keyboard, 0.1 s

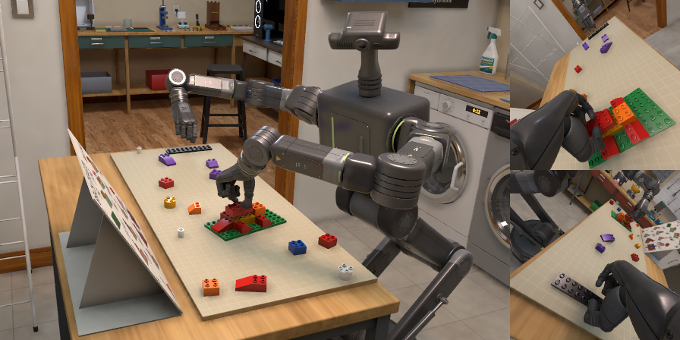R -204 598 1831, 0 100 0, 42 0 -91, 14, tips 18 26 106, 17 67 107, 6 43 74, -10 40 66, -21 39 60. L -18 576 1259, 0 100 1, 61 1 -80, 8, tips 18 -31 107, 18 -62 108, 7 -45 65, -10 -43 57, -21 -41 52. Base. Camera 642, 1 35 94, 100 -4 0

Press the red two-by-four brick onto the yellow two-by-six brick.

R> r1 s1 L> d1 r1 s1 x8
